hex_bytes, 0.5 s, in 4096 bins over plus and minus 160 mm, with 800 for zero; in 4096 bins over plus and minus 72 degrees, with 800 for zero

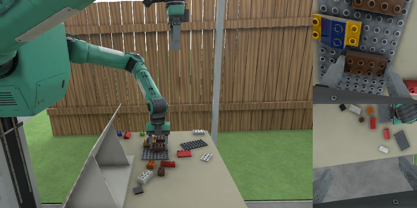R 63 17 738, 0 100 0, 0 0 100, 110. L -6 493 913, 0 100 0, 100 0 -3, 63. Base. Camera 521, -1 29 96, 100 4 0

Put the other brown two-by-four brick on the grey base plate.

8037FC7FE8008008000008097EF878800800800854800800800
